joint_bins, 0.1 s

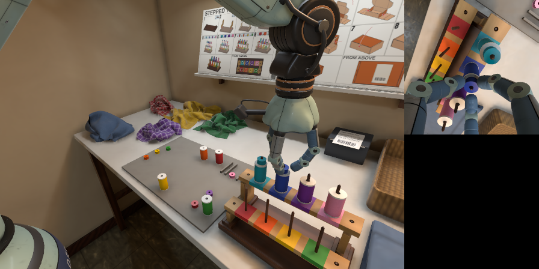R joints 33 32 85 5 55 -35, 458 -307 971, 0 -1 -100, 100 -1 0, 21, tips 0 -19 146, 15 8 146, -17 9 146. Torso joints 274. Base. Camera 108 -431 1228, 62 64 -46, 69 -72 -8

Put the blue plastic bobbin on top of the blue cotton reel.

126 124 130 128 130 130 66 128 128 128 128 128 128 128 128 128 128 128 128 128
